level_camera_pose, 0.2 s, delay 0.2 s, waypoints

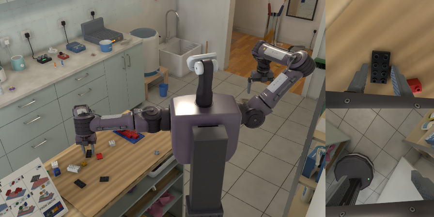R 525 934 1527, 0 100 0, 100 0 5, 110. L -453 1240 1382, -1 100 0, 100 1 7, 40. Base. Camera 1270, -1 56 83, 100 2 0
R631734632500600500600500505110 L387810596499600500600501507040 B500500500

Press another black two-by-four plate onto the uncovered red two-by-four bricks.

L387810596499600500600501507000
